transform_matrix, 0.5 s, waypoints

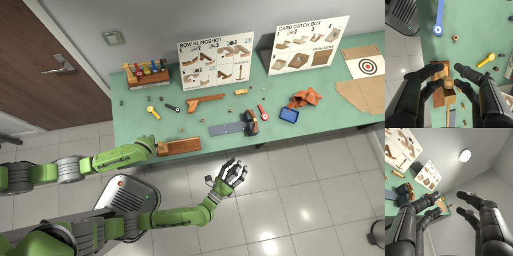R 520 -566 1159, 97 -22 11, -20 -42 88, 30, tips 18 -23 147, 18 23 146, -18 23 146, -18 -23 147. L 451 -151 1005, 20 17 -97, 80 55 26, 18, tips 19 17 147, 18 -17 146, -18 -18 147, -18 18 147. Base. Camera 344 -430 2052, 26 12 -96, 42 -91 0
right matrix: 0.151 -0.197 0.969 0.520 0.877 -0.424 -0.223 -0.566 0.455 0.884 0.108 1.159; gripper: 0.030; thumb: 0.018 -0.023 0.147; index: 0.018 0.023 0.146; middle: -0.018 0.023 0.146; ring: -0.018 -0.023 0.147
left matrix: -0.571 0.797 0.197 0.451 0.821 0.546 0.169 -0.151 0.027 0.258 -0.966 1.005; gripper: 0.018; thumb: 0.019 0.017 0.147; index: 0.018 -0.017 0.146; middle: -0.018 -0.018 0.147; ring: -0.018 0.018 0.147
base: 0.000 0.000 0.000

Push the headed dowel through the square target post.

right matrix: 0.150 -0.197 0.969 0.519 0.878 -0.424 -0.222 -0.565 0.455 0.884 0.109 1.159; index: 0.018 0.023 0.147; middle: -0.018 0.023 0.147
left matrix: -0.572 0.792 0.211 0.459 0.820 0.550 0.159 -0.163 0.010 0.264 -0.965 1.005; middle: -0.018 -0.016 0.147; ring: -0.018 0.016 0.147
